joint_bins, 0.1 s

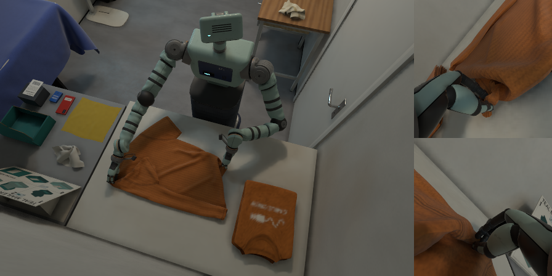R joints 63 30 -22 25 44 -16 8, 778 -364 17, 46 -3 -89, 88 -8 46, 5, tips 13 31 104, 18 49 105, 3 49 105. L joints 33 41 -32 115 52 -99 80, 500 187 15, 1 -1 -100, -100 0 -1, 0, tips 12 -33 105, 17 -46 106, 2 -41 106. Torso joints 219. Base. Camera 950 214 1315, -40 -12 -91, -31 95 1

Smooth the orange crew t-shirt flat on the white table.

129 127 128 124 124 134 128 25 127 128 129 128 128 128 128 128 128 128 128 128 128 128 128 128 0 128 128 128 128 128 128 128 128 128 128 128 128 128
